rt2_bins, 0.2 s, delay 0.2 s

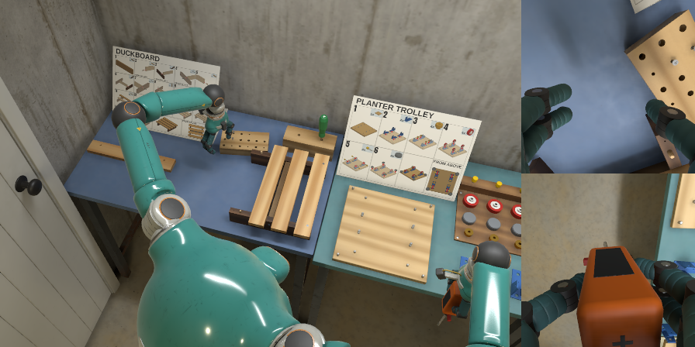R 423 -390 283, -1 1 -100, 83 56 -1, 35, tips 0 -23 143, 12 29 147, -12 29 147. L 418 517 121, 1 0 -100, 100 3 1, 66, tips 0 43 146, 12 -40 147, -12 -41 146. Base. Camera -251 -398 1483, 40 43 -81, 72 -69 -1

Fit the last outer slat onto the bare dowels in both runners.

0 128 128 128 128 128 128 214 128 128 128 128 128 128 128 128 128 101 159 125 128 127 143 122 128 128 128 128 128 128 128 128 128 128 128 128
